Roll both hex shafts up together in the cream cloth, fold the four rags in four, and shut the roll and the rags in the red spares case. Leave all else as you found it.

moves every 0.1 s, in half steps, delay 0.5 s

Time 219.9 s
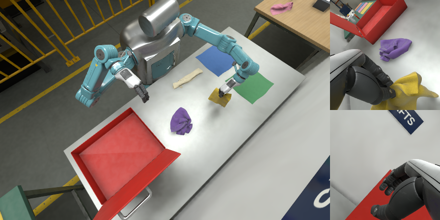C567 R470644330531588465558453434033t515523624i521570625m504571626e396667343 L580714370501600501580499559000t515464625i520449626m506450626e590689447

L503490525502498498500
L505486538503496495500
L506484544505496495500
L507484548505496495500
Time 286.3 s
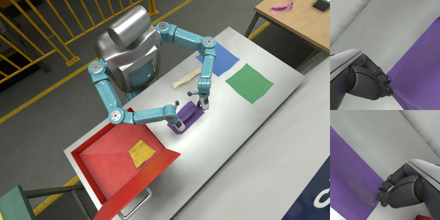C567 R509739325476593526571535439000t516549623i523555627m504544624e429694326 L547740359475593527446464576000t512457625i521452625m506449627e558685439

R515526485507500507500 L513524486507500507500
R508518489505500505500 L508516491505500505500
hold
hold
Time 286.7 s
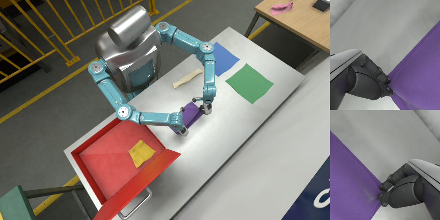C567 R514745321469589533569545443000t516549623i523555627m504544624e439694332 L551746356469589533447454571000t512457625i521452625m506449627e554688431

R500500498
hold
hold
hold
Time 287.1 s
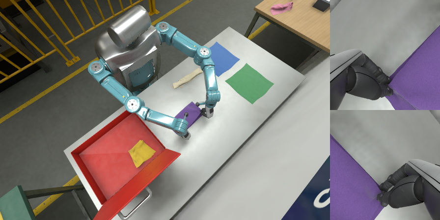C567 R516750318465585538566552446000t516549623i523555627m504544624e450692342 L554750354464586537449449569000t512457625i521452625m506449627e550691425

hold
R500500498498500500500t502521489i497480491m501496496 L502500498498500498500t506473487i498517492m499512493
R502500498496500497500t500504497i498492496m500507501e494494491 L503500496t505490495i499503498m498501497
R500500498496500497500t500487501i500504498m499517502e488496487 L503498496496500497500t503509499i500488501m497489498
R501496496496500497500t500479502i501511499m500520502e484500487 L500498498496500497500t503515501i500482501m497484499
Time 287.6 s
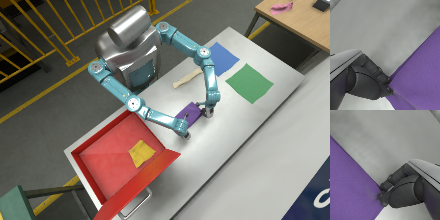C567 R516750318465586538566551446000t516549623i523555627m504544624e451691343 L554750354464586537449449569000t512457625i521452625m506449627e550691425

R501498496496500497500t499475502i500511498m501516500e488504487 L504498499496500497500t504518501i500482501m499486499
R502496492497500495500t499485501i500508500m501510500e490502488 L509498498496500497500t501512501i500489500
R502494488495500495500t500495500e490498490 L511494496495500495500t500504500i500496500m500497500
R501492484493500495500m500503501 L513490494493500493500i500500499
R502486478491500492500i500499500 L518484493491500492500e508486510
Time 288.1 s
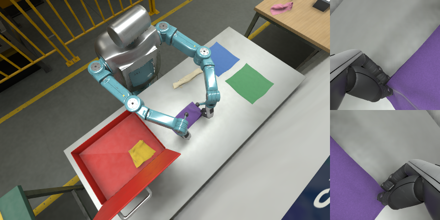C567 R517750318466587536567549444000t516547622i521559627m504550624e450691342 L554750353466587536448451570000t511458623i521449625m505446626e550690425

R502482478492500490500t500501500 L518482493491500492500m500501500
R501486486m500499500 L511486496493500495500
hold
hold
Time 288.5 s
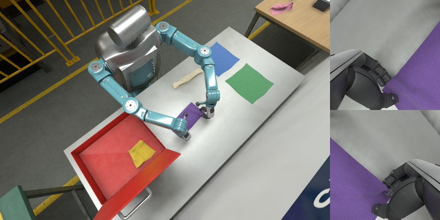C567 R517749316468589533569546443028t515525624i521569625m504567625e448691339 L555749353468589534447454571028t515475625i521432626m504432625e551690426

Ri500499500
R500500500
hold
hold
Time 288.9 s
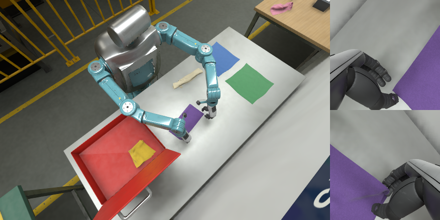C567 R517746312473592528571539441027t515526624i521568625m504568625e444690336 L559746351473592528445461573027t515474625i521433625m504433625e552688428

hold
R499484496493500495500t500494500i500506500m500506500 L502492500499500496500t500505500i500494501m500494500
R497468493488500487500t500489500i500511500m500512500 L504482503493500493500t500511500i500489501m500489500
R495460495485494485500t500486500i500515500m500514500 L505474503490500490500t500514500i500486500m500486500
R498462502485488483500 L507468504488500489500
R502474513491480486500i500505500 L509468508488500489500
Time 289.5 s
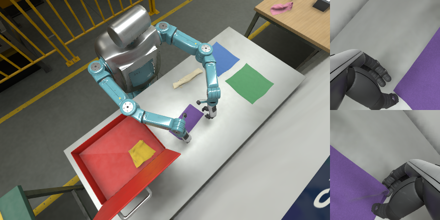C567 R518746312473592528571539441026t515526624i521567625m504567625e445690336 L559746351473592528444461574027t515474625i521433625m504433625e552688428

R504486521498472491500 L507468516490500490500
R509494528501466494500 L508470522491500492500
R509496528499466494500 L509470528493500495500
R507496528499466494500i500499500 L508470534495500497500
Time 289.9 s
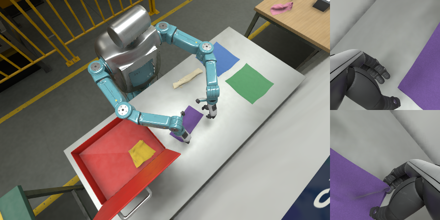C567 R517741311479595521574530440046t515517624i521578626m504578625e438689331 L560743351477594524443467575046t515484625i521423626m504423625e554686431

R507494528501466494500 L505470536496500497500
R509494528501466494500 L507472536497500495500e513482539
R509496528499466494500 L507472536497500495500
R508496530499466496500 L507472538496500497500
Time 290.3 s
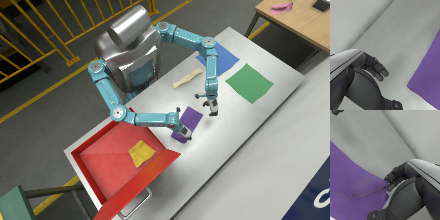C567 R518737314484598514586521454056t515512624i521583626m504582625e433690327 L562737354484597517441477577056t515489625i521418625m504418625e558684438

R506496530501468496500 L507470538496500497500
R507496528501468494500e504498501 L507470536497500495500
R507494528499466494500 L507470536497500495500
R507494528499466494500 L507472536495500497500
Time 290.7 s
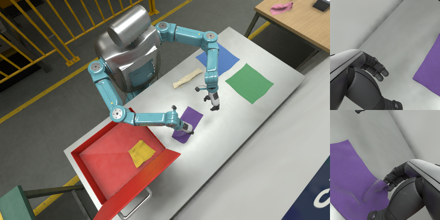C567 R520736320485598510596517476056t515511624i522582626m504582625e432691327 L563730361488598513440482578056t515489625i521418625m504418625e561681447

R508496530501466494500 L507472538495500497500
R509496528501466494500 L507472538497500495500
R507494528499466494500 L505470536497500495500
R507494528499466494500 L507470536496500497500
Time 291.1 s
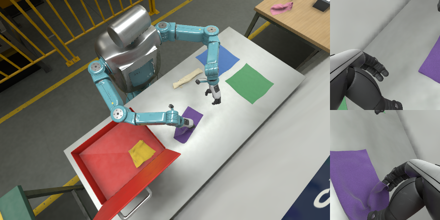C567 R522735326487599506599513500056t515511624i522582626m504582625e433692328 L565724369491599510440486578056t515489625i521418625m504418625e563679456

R507494528499466494500 L507472536496500497500
R507496528499468496500 L507472538497500495500
R507496528501468496500 L507472538497500495500
R509494528501466494500 L507470536496500497500
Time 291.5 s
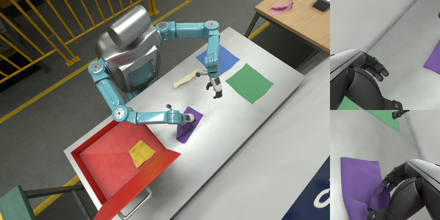C567 R523734332491600503596508525056t515511624i522582626m504582625e435693329 L566718377494600506439491579056t515489625i521418625m504418625e563677465

R507494526499468494500 L508472534496500497500
R504496521499474496500 L505478527496500497500
R503498515500482498500 L502486519498500498500
L502494509
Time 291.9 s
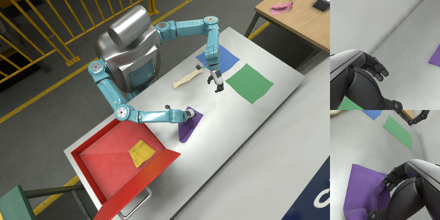C567 R525733338495600500586504550056t515511624i522582626m504582625e439693332 L568711385498600503439496579056t515489625i521418625m504418625e563676476

hold
L500500500
hold
hold
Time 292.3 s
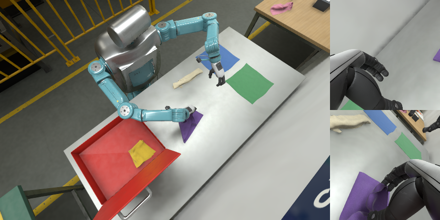C567 R526732343499600499575501566056t515511624i522582626m504582625e442693334 L569706391500600500439499579056t515489625i521418625m504418625e562675481

hold
hold
hold
R495496497500508500500
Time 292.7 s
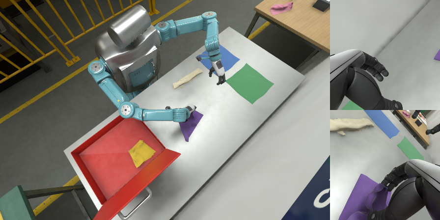C567 R527732344499600500572501569056t515511624i522582626m504582625e443693335 L569706392500600500439500579056t515489625i521418625m504418625e562675482

R487494491498516502500
R480492486498524502500
R477488483500530502500e461494470
R475486481500532502500
R475486481499532504500
R475488483499532504500
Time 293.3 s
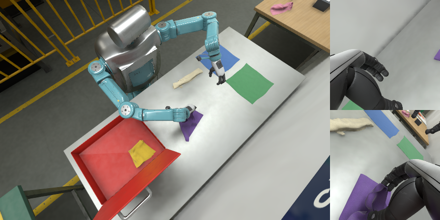C567 R526732344499600499574501568056t515511624i522582626m504582625e442693334 L569706392500600501439500579056t515489625i521418625m504418625e562675482

R477488481497532504500
R478492479497532504500
R480496478499532504500
R483502474499532506500
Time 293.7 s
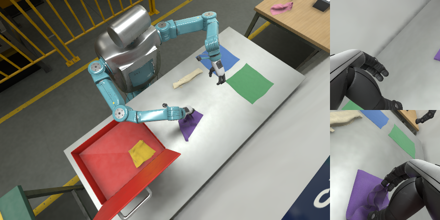C567 R522729340497600498586503551056t515511624i522582626m504582625e434693328 L569706392500600500439500579056t515489625i521418625m504418625e562675482

R486508469499532506500
R488514467501532506500
R489516465500532508500
R489516465500532508500
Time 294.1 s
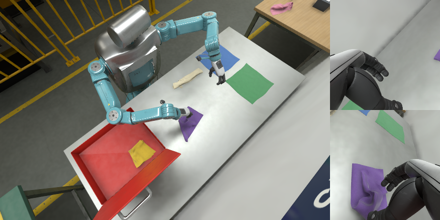C567 R517727336494600498595506530056t515511624i522582626m504582625e427691324 L569706392500600500439500579056t515489625i521418625m504418625e562675482

R490514467499530506500
R493512474499522504500
R495508483499516504500e496492497
hold
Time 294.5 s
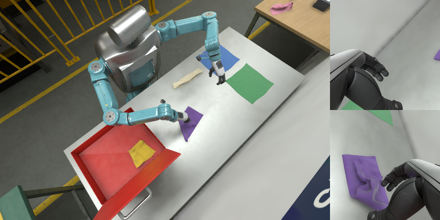C567 R513729330490599500599510506056t515511624i522582626m504582625e424691323 L569706392500600500439500579056t515489625i521418625m504418625e562675482

R498500498
hold
hold
hold
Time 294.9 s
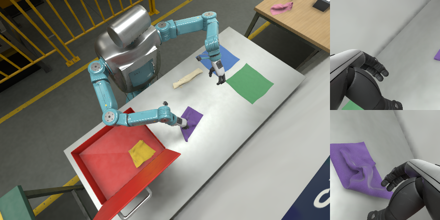C567 R511731323486599502598515486056t515511624i522582626m504582625e423691323 L569706392500600501439500579056t515489625i521418625m504418625e562675482

B502503500
B508514500
B516528500
B521539500
B522541500
B519535500
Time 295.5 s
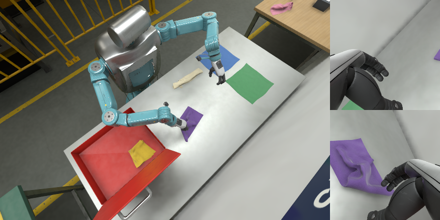C567 R511732322484599503597516482056t515511624i522582626m504582625e423690322 L569706392500600501439500579056t515489625i521418625m504418625e562675482

B512523500
hold
hold
hold
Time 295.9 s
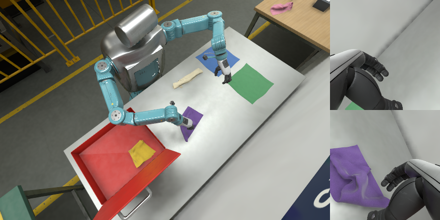C567 R522732324485599503597516482056t515511624i522582626m504582625e435690324 L581706394500600501439500579056t515489625i521418625m504418625e574675484

hold
hold
hold
hold
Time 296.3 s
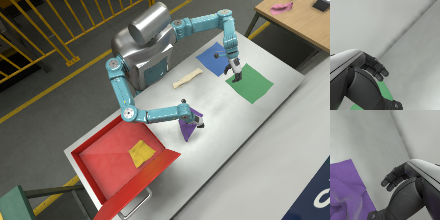C567 R535732327484599503597516482056t515511624i522582626m504582625e447690327 L594706397500600500439499579056t515489625i521418625m504418625e586675487

hold
R498504489500496502500t500501500i500499500m500499500
R496506479501492504500t500505500i500495500m500495500
R494510468501488506500
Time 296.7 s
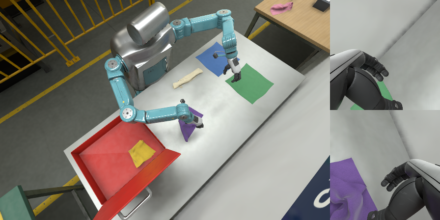C567 R534732327484599503597516482056t515511624i522582626m504582625e446690326 L593706397500600501439500579056t515489625i521418625m504418625e585675487

R493512462500486508500t500505500i500495500m500495500
R492514458500486510500t500504500i500496500m500496500
R490514457500486510500t500501500i500498500m500499500
R490514457500486508500t500508499i499494499m500497499
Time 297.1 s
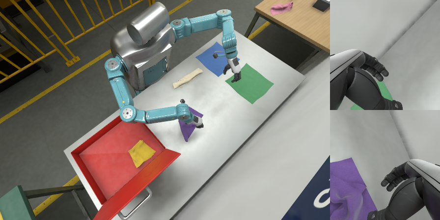C567 R534732326484599502597516483056t515511624i522582626m504582625e446690327 L593706397500600501439500579056t515489625i521418625m504418625e585675487

R492512460500484508500t500501500i500498500m500499500
R492514460500484508500t500506499i500496499m500497499
R493518464500486508500t500498500i500502500m500500501
R491526474499492506500
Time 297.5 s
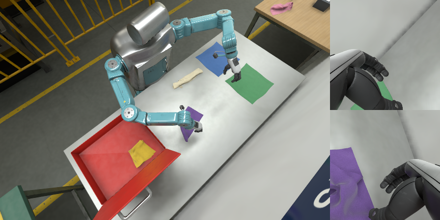C567 R532735318478598501597522493044t515517624i521576626m504576625e449690328 L593706397500600501439500579056t515489625i521418625m504418625e585675487

R487534485
R485540493
R486540497
R490532500
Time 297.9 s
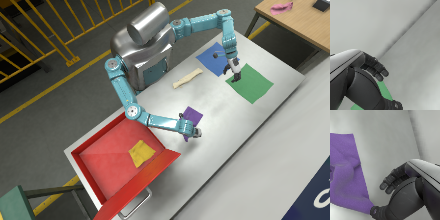C567 R530738310472596499596528504037t515521624i521572625m504574625e453689330 L593706397500600501439500579056t515489625i521418625m504418625e585675487

R492522500
R496510499
R500504500
hold
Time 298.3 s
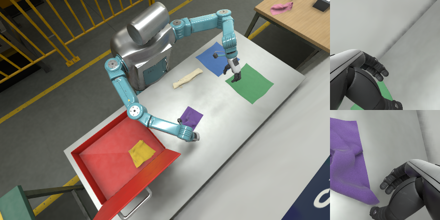C567 R527744306469595498595531507040t515519624i521574625m504574626e454692331 L593706397500600501439500579056t515489625i521418625m504418625e585675487

hold
hold
R500500502t500504500i500496500m500494499
hold
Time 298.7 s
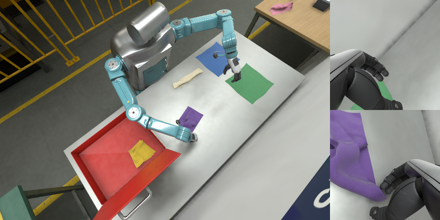C567 R526749306469595498595531507040t515519624i521574625m504574626e452694330 L593706397500600501439500579056t515489625i521418625m504418625e585675487

R500500502t500504500i500496500m500494499
Rt500503500i500496500m500496500
Rt500503500i500496500m500496500
Ri500496500m500496500
Rt500503500i500496500m500496500
Rt499503500i500496500m500496500
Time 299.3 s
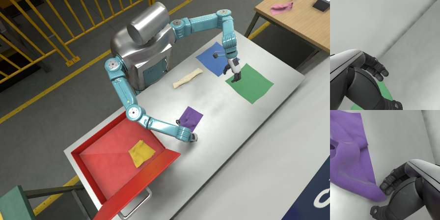C567 R526749306469595498595531507033t515522624i521571625m504570625e452695330 L593706397500600501439500579056t515489625i521418625m504418625e585675487

Rt499503500i500496500m500496500
Rt500503500i500496500m500496500
Rt500504500i500496500m500496500
Ri500496500m500496500
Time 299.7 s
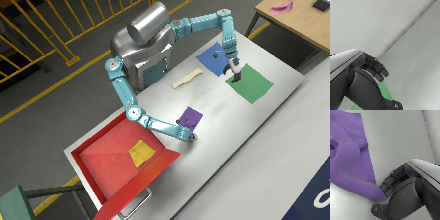C567 R526749306469595498595531507025t516525624i521566625m504565625e452695330 L593706397500600501439500579056t515489625i521418625m504418625e585675487

Rt500504500i500495500m500496500
Rt500504500i500495500m500496500
Ri500495500m500496500
Rt500504500i500495500m500495500
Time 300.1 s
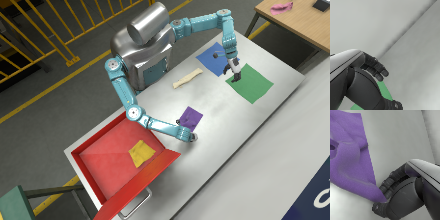C567 R526749306469595498595531507017t515529624i521561625m504560625e452695330 L593706397500600501439500579056t515489625i521418625m504418625e585675487

Rt500504500i500495500m500495500
Rt500504500i500494499m500495500
Rt500504500m500496500
Rt500505500
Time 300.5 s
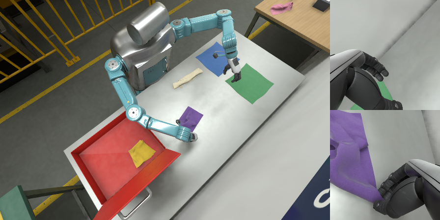C567 R526749306469595498595531507007t515533624i521556625m504555625e452695330 L593706397500600501439500579056t515489625i521418625m504418625e585675487

Rt500506500
Rt500503499
Rt500508497i499493497m500496498
Rt501512496i499491497m500495498
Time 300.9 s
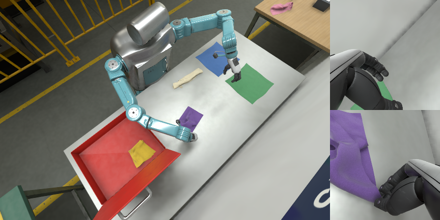C567 R526749306469595498595531507000t515537624i521551626m504549625e452695330 L593706397500600501439500579056t515489625i521418625m504418625e585675487

R500494502t501514495i499490496m501495497
R497486504500500498500t501513496
R497478504501500494500
R497474504500502492500
R497472505499502494500
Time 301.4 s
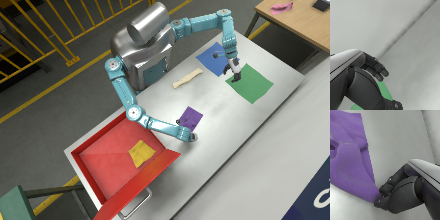C567 R526749306469595498595531507000t515537625i521549625m504548626e452695330 L593706397500600501439500579056t515489625i521418625m504418625e585675487

R497470505501502494500e480488490
R499470506502502492500e480484490
R497470505502504492500e480488490
R497476505
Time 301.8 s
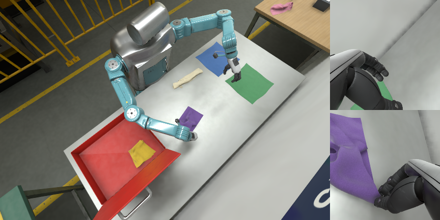C567 R525746307472596498596528507000t516538625i522549625m505547626e450694329 L593706397500600500439500579056t515489625i521418625m504418625e585675487

R497484504501502496500
R500492502
hold
hold
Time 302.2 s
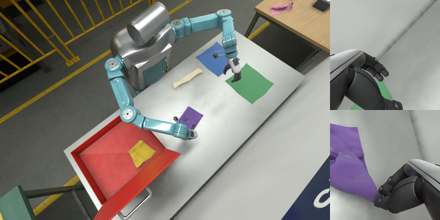C567 R525740308477597499597523505000t516538625i522549625m505547626e446692327 L593706397500600500439500579056t515489625i521418625m504418625e585675487

hold
hold
R501486506500498498500 L490500490497502504500t500494500i500505500m500505500
R501472515501494494500 L479500482494506509500t500489500i500510500m500510500
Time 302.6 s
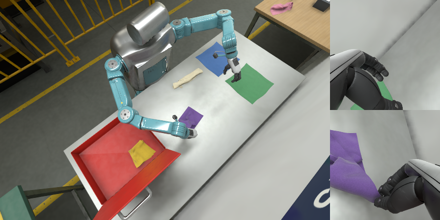C567 R525737309480598499598521504000t516538625i522549625m505547626e443691326 L593706397500600501439500579056t515489625i521418625m504418625e585675487

R500458520502492490500 L469500471491510515500t500487500i500512500m500512500
R499452524502492488500 L462500466489510516500t500489500i500511500m500511500
R499446526502492488500 L461500462488510518500t501494498i500504499m500502499
R499446526502492488500 L461500462488512518500t500499500i500501500m500502500
R501448527503492486500 L461502460486512518500t500498500i500501500m500501500
R501448527503492486500 L463502458488510518500t501488498i500508499m500506499
